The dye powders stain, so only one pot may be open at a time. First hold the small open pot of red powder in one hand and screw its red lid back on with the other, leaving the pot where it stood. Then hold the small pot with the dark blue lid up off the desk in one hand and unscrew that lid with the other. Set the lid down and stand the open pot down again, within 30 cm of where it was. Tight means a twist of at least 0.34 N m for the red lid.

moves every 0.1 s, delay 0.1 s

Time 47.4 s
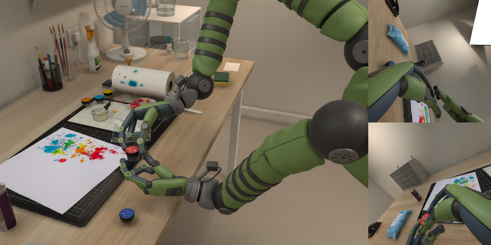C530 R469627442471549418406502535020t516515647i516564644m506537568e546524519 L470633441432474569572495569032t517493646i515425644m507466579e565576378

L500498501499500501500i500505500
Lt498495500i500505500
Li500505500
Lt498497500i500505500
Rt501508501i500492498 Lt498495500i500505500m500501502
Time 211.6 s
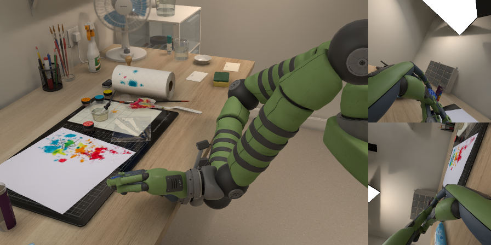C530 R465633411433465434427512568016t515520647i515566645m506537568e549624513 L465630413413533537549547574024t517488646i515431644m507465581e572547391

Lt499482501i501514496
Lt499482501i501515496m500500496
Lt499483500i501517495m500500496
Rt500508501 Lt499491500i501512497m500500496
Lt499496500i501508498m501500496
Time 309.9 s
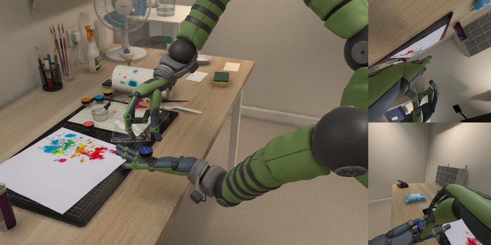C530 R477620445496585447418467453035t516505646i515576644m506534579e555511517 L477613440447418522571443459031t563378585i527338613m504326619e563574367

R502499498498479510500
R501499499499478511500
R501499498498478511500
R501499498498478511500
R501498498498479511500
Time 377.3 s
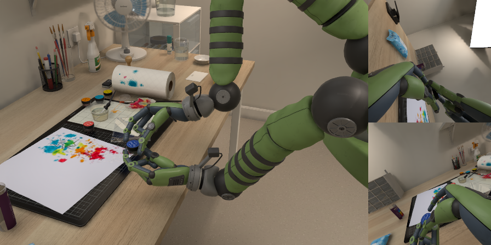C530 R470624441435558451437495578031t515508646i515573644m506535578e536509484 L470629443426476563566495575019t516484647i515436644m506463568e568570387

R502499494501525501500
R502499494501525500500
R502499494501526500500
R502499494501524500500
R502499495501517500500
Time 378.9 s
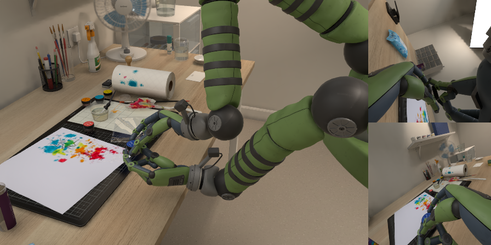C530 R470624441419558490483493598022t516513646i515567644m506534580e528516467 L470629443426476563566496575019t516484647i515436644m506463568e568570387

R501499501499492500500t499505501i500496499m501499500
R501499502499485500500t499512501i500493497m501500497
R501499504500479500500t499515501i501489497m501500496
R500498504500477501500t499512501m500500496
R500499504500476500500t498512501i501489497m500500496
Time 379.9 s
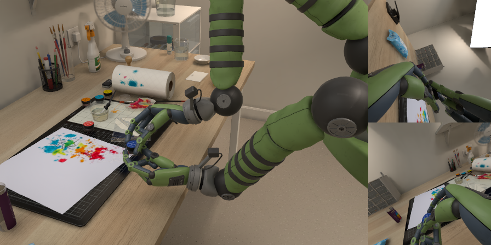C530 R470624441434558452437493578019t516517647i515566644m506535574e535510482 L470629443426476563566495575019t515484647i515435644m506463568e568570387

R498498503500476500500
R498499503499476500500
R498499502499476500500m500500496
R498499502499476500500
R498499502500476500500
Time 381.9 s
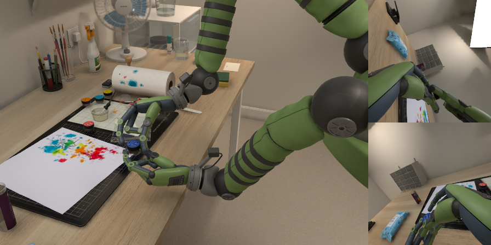C530 R470623441464557426408493539031t516509646i515573644m506536576e542509498 L470629443426476563566496575019t515484647i515436644m506463568e568570387

R505500497501524500500m500500502
R505500497501524500500m500499502
R505500497501524500500
R504499497500524500500
R504499497500524500500m500499502
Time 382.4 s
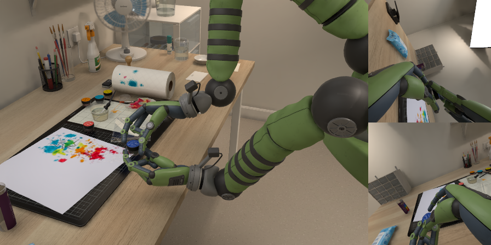C530 R470623441442557442427493568031t516509646i515573644m506535578e538509489 L470629443426476563566495575019t515484647i515436644m506463568e568570387

R504499496500524500500
R503499496501524500500
R503499496501524500500e486510476
R503500496501523500500
R503499496500523500500
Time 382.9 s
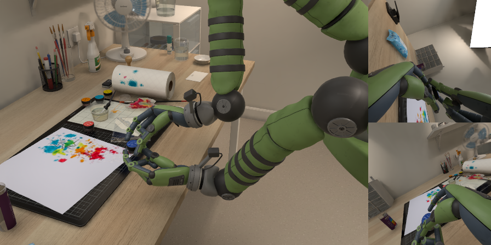C530 R470623441426557465454493588030t516509646i515573644m506535579e533511478 L470629443426476563566495575019t515484647i515436644m506463568e568570387

R502499495500524500500
R502499495500523500500
R502499496501516500500
hold
hold
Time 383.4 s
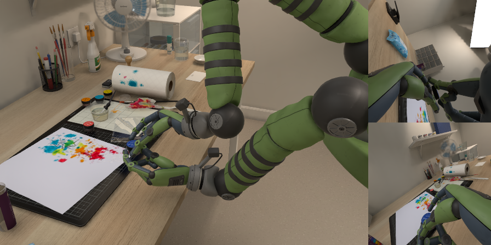C530 R470624441419558489482493598030t516509646i515573644m506535579e528515469 L470629443426476563566495575019t515484647i515436644m506463568e568570387

R501499500500501500500
hold
hold
hold
Rt499505500i500495500m501499502
hold
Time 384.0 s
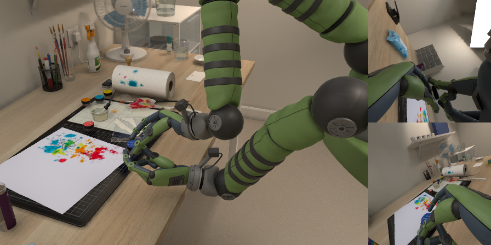C530 R470624441419558490483493598030t516509646i515573644m506535579e528516468 L470629443426476563566496575019t515484647i515436644m506463568e568570387

Rt499505500i500495500
Rt499505500i500495500
Rt499500500i500495500
R501499500500499501500i500498500
R501499501500492501500t498505501i500496499m500498501
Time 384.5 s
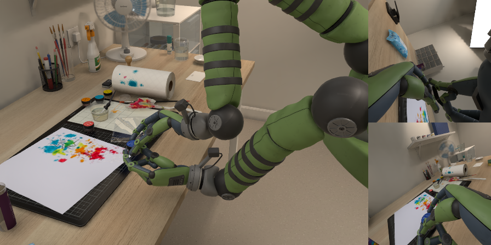C530 R470624441419558490483493598023t517513646i515567644m507535579e528516468 L470629443426476563566496575019t515484647i515436644m506463568e568570387

R501499503500484500500t499512501i501493497m500499497
R500498504500478500500t499515501i501489496m500500496
R500498504499475500500i501490497m500500496
R500499504499475500500m500500496
R500499504500475500500i501490497m500500496 L501499499
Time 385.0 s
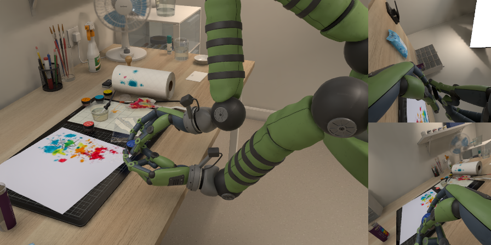C530 R470624441422557476466493594021t517515647i515565643m506536577e531513474 L470629443426476563566496575019t515484647i515435644m506463568e568570387

R499498503500475500500m500500496
R499498504500474500500m500500496
R499498504500474500500
R499499503500474500500m501500496 Li502511497m501501498
R498498503500475500500
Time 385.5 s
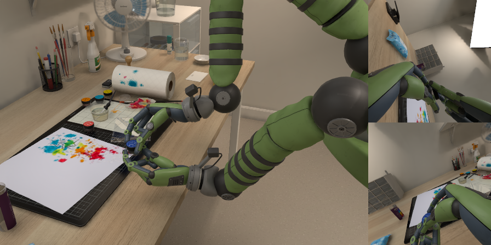C530 R470623441437557447432493573020t516516647i515565643m506536572e536509485 L470629443426476563566495575019t515484647i515435644m506463568e568570387

R498498502500475500500m501501496
R497498502500475500500 Li501512496
R497499502500474500500
R497499502500474500500
R497498502500476500500t499508501i500492498
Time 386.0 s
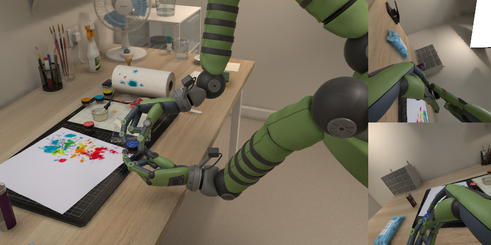C530 R470623441460558429411493544021t516516647i515565643m507537569e541508495 L470629443426476563566495575019t516484647i516435644m507463568e568570387

R499498501500483500500t500503500i500497499m500500499
R500499501t500499500i500501500m500499500
Rt500499500i501501500m500500501
Rt500498500i501502500m501500500
Rt499498500i500502500m500501500
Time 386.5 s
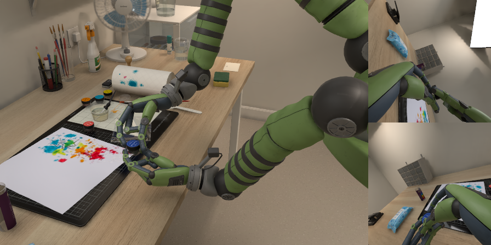C530 R470623442477558422403494524023t517513647i515567643m507537570e543510501 L470629443426476563566495575019t516484647i516435644m507463568e568570387

Rt499495500i500506500m500499501
Rt498495499m500500503
Rm500496506
Rt499499499m500499505
R502498499500501500500
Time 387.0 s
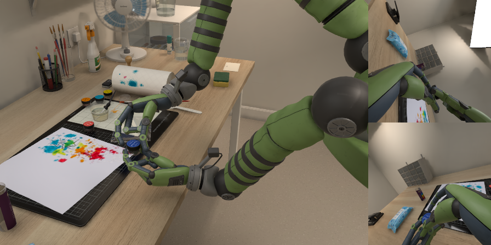C530 R470623441477558422403494523032t516508646i515573643m507536572e543510501 L470629443426476563566496575019t516484647i516435644m507463568e568570387

R503498498500508500500t499501500m500500503
R504498498500515501500m500500503
R505499497500522501500
R505499497500524501500m500500503
R505500498500525500500
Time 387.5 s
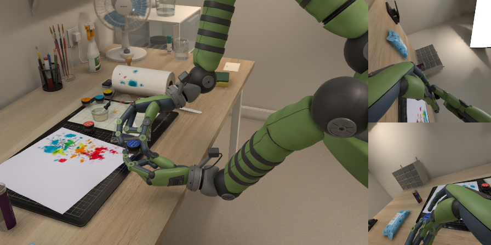C530 R470623441467557425407493536031t516508646i515573643m507536576e542509498 L470629443426476563566496575019t516484647i516435644m507463568e568570387

R505500498500525500500
R505500497500526500500m500499502
R505500496501526500500
R505499496501526500500
R504499496501525500500t499500500
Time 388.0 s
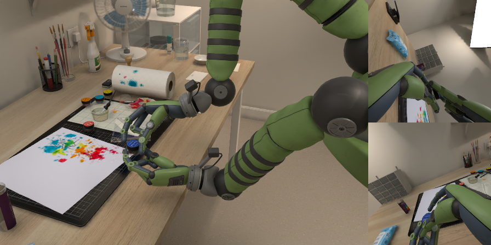C530 R470623441442557442426493567031t516508646i515573643m506536578e538509489 L470629443426476563566495575019t516484647i516435644m507463568e568570387

R504499496500525500500
R503499496500525500500
R503500496500526500500
R503499495501526500500
R503499495501525500500e486514475
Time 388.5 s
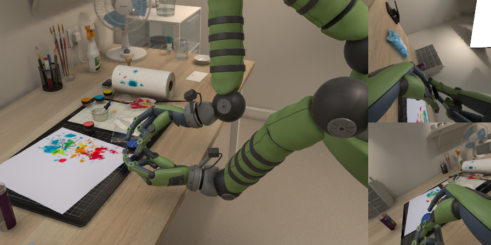C530 R470623441425557466455493589032t516508646i515573643m506536578e532511477 L470629443426476563566495575019t516484647i516435644m507463568e568570387

R502499495501524500500
R502499496500517500500
hold
hold
hold
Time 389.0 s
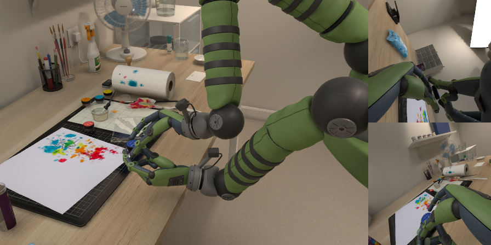C530 R470623441419557490482493598032t516508646i515573643m506536578e528516469 L470629443426476563566495575019t516484647i516435644m507463568e568570387

hold
Rt499503500i500498500m500498503
Rt499505500i500496500 Lt500493500
hold
R501499500500501500500t499505500i500496500
Rt499505500i500496500
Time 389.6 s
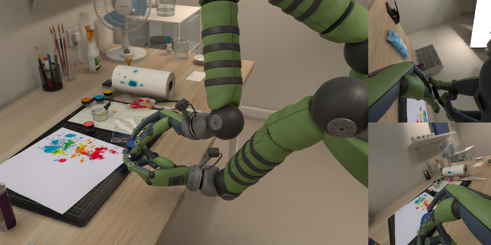C530 R470624441419557490483493598026t516511646i516570643m506535579e528516469 L470629443426476563566496575020t516484647i516435644m507463568e568570387

R501499500500499500500t499505500i500496500
R501499501500492500500t499500500i500496500
R501499503500484500500t499503500i500498499
R500498504500478500500t498508501i500494498m500499498
R500498504500476500500t499514501i501490497m500500496
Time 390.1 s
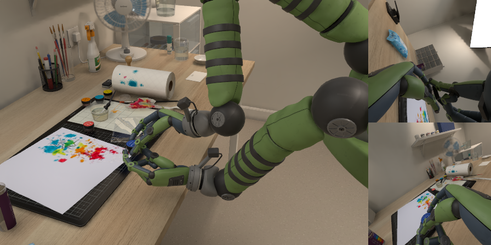C530 R470624441420558482473493596023t517513646i515566643m506535580e529515470 L470629443426476563566495575020t516484647i516435644m507463568e568570387

R500498504500475500500
R500498504500475500500m501500496
R499498504499475500500i501489497m501500496
R499499504499475500500
R499498504500475500500m500500496
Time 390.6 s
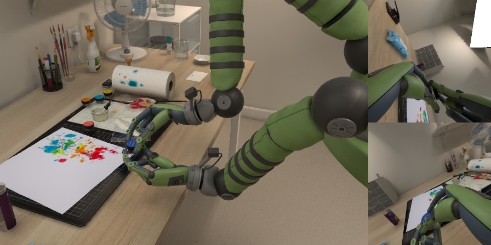C530 R470623441432558455441493581020t516516647i516566643m507536576e534510481 L470629443426476563566495575020t516484647i516435644m507463568e568570387

R499498504500475500500
R498498503500475501500
R498498503500475500500m500500496
R497498503500475500500
R497498502500475500500
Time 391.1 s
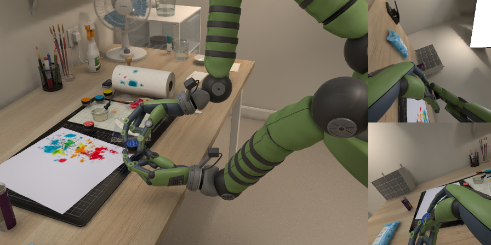C530 R470623441452558434417493555020t516516647i516566643m506536572e540508492 L470629443426476563566495575020t517484647i516435644m507463568e568570387

R497498502499475500500m501501496
R497498501499475500500
R497498502500475500500
R497498501500476501500
R498499501500483501500m500500497
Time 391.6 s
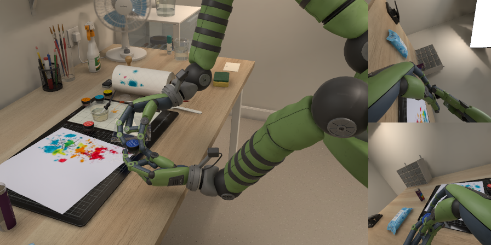C530 R470623441478558421403494522021t516516647i516566643m507537569e543510501 L470629443426476563566495575020t517484647i516435644m507463568e568570387

R500499500
R501499499500497500500 Lt499488501i501515496
hold
hold
hold
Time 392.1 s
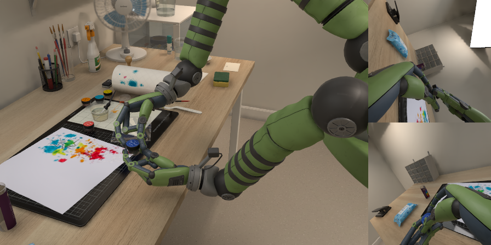C530 R470623442487557419401494511021t516516647i516566643m507537568e543512504 L470629443426476563566495575017t517482647i516435645m507463568e568570387

hold
hold
hold
hold
Rt500510501i500491498m500499498
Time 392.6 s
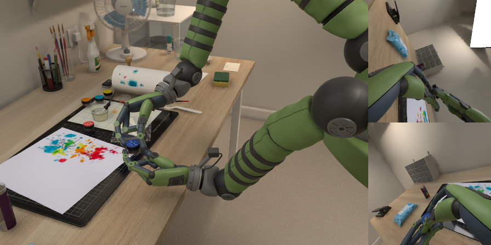C530 R470623442487557419401494511021t516516647i516566643m507537568e543512504 L470629443426476563566495575017t517481648i515435645m507463568e568570387

Rt500504500i500496499m500500499
Rt500499500i501500500m501500500
Ri501501500m500500501
Rt500498500i500501500m500500499
Rt500498500i500502500m500500499
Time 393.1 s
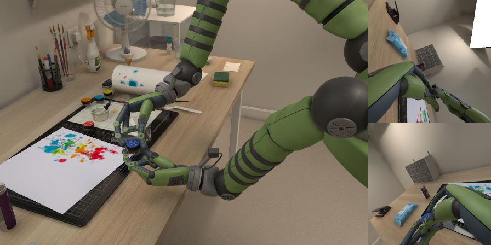C530 R470623442487557419401494511023t517514647i516567644m507537568e543512504 L470629443426476563566495575017t517481648i515435645m507463568e568570387

Rt500496500i500504500
Rt499494500i500505500m500497504
Rt498496499m500499504
Ri499502500m500498509
Rm500500506
